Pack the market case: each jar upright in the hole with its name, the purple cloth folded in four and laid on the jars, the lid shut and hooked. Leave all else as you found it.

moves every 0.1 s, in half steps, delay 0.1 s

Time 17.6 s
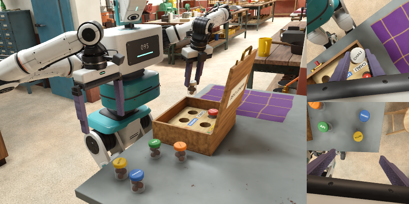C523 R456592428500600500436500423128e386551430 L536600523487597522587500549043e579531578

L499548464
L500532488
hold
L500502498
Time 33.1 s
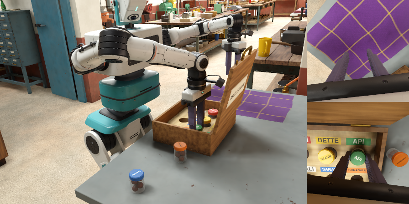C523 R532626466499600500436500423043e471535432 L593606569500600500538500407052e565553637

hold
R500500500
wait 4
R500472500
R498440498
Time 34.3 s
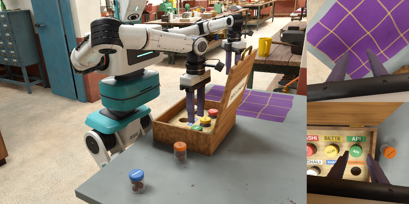C523 R531609464500600500434500425052e465527431 L593606569500600500538500407052e565553637

R430528404500554500500e413512460
R436546413500552502500e426522467
R458554443500532502500e459524480
R482552473
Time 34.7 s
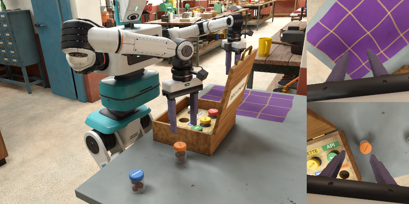C523 R517612445500600500411500454072e447528424 L593606569500600500538500407052e565553637

R495532491
hold
hold
R500498500500500500500
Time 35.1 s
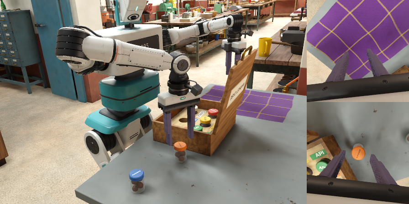C523 R515620442500600500409500458072e445531422 L593606569500600500538500407052e565553637

R500502500
R500518500
R500536498
R500542498
R498536498500500500467
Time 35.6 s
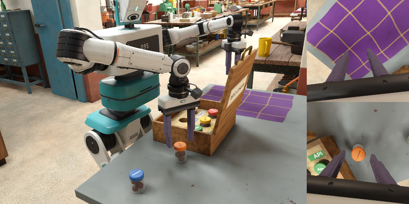C523 R515623442500600500409500458072e446533422 L593606569500600500538500407052e565553637

R500522500
hold
R500500500
hold
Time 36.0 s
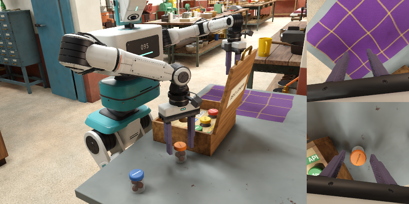C523 R515629442500600500409500458071e447535421 L593606569500600500538500407052e565553637

hold
R500494500
R500472500
R500442500
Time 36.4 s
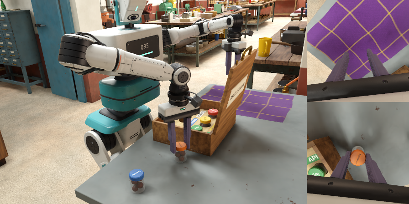C523 R514628442500600500409500458042e447535421 L593606569500600500538500407052e565553637

R500410500e482460509
R499388506e483450516
R499394534e493450519
R498418568e507454523
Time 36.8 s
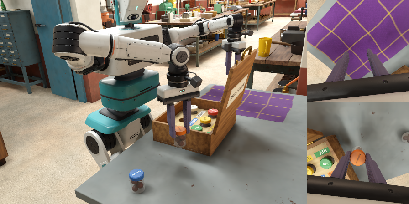C523 R514610442500600500409500458042e443528423 L593606569500600500538500407052e565553637

R495458598
R494492616
R494514620
R495528615
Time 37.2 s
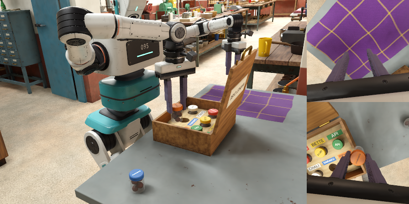C523 R513599462500600499409499458042e448519428 L593606569500600500538500407052e565553637

R496542578e545494521
R498546540e531504511
R500530514
hold
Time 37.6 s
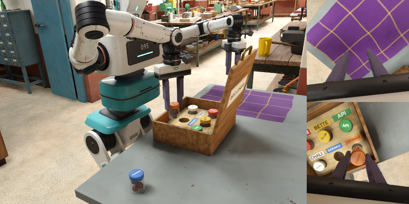C523 R512607479500600499409499458042e458517433 L593606569500600500538500407052e565553637

hold
hold
R500518500
R500536500
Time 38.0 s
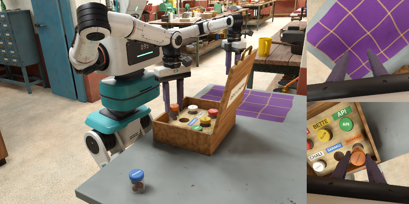C523 R513609480500600500409500458042e458518433 L593606569500600500538500407052e565553637

R500544500
R500546500
R500544498
R500542500e514512500
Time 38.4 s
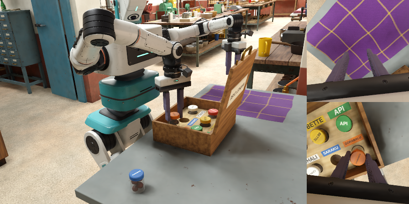C523 R512619480500600500409500458042e462522432 L593606569500600500538500407052e565553637

R500538500
R500532500500500500510
R500518500
hold
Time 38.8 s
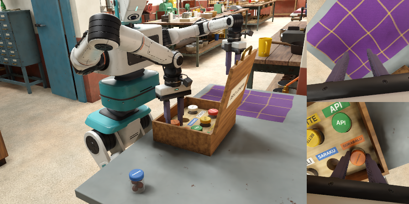C523 R512626480499600500409500458042e465525432 L593606569500600500538500407052e565553637

hold
hold
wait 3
R500474500
R500444498
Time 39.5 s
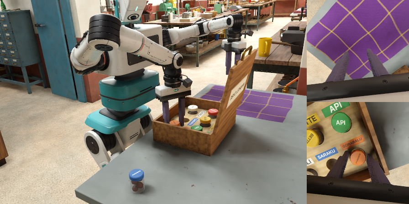C523 R512626480500600500409500458052e465526432 L593606569500600500538500407052e565553637

R499416494
R492404485500500500503e451460501
R475430450
R459470413500500500506
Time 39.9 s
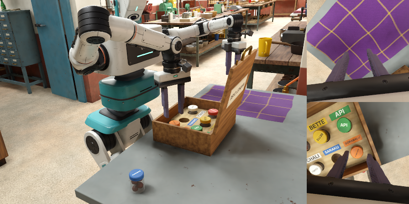C523 R512610478500600500409500458052e457519432 L593606569500600500538500407052e565553637

R450496391
R450506389500500502504e404532467
R450508391e408530478
R450508389498500502503e412536483
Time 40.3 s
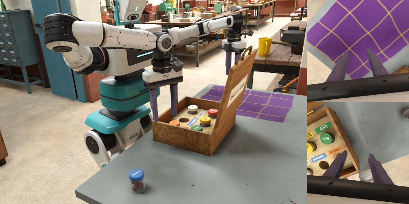C523 R502606457500600501409501458062e436524424 L593606569500600500538500407052e565553637

R448508389e417538489
R450510389498500502503e426538495
R450510389e434538498
R450512389498500502504
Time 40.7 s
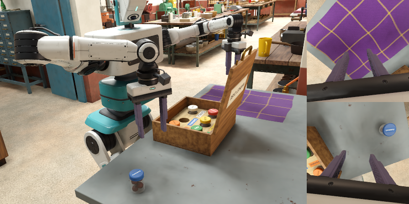C523 R491608433500600501409501458068e417532421 L593606569500600500538500407052e565553637

R451524393
R458538405
R471546437
R486548470
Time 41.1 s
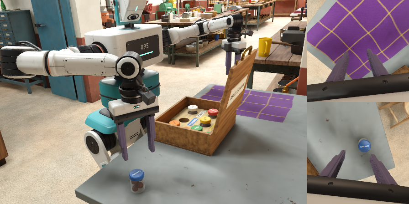C523 R481613410500600501409500458072e407540421 L593606569500600500538500407052e565553637

R498530490
R501510496
hold
hold
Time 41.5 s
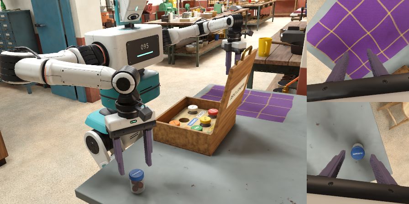C523 R479619406500600500409500458072e406543421 L593606569500600500538500407052e565553637

R502518500
R502536500
R500542500e501522496
R500536498500500500467e499528496
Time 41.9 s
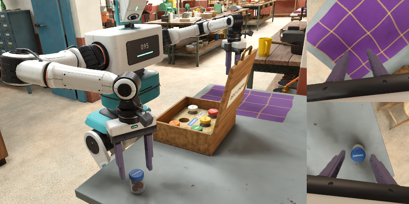C523 R479625406499600500409499458072e407544420 L593606569500600500538500407052e565553637

R500522498e498516498
hold
hold
hold
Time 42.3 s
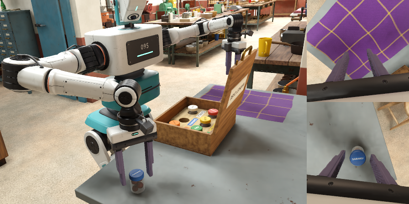C523 R479628406500600500409500458069e407547420 L593606569500600500538500407052e565553637

hold
hold
hold
R500496502500500500496
R502474500
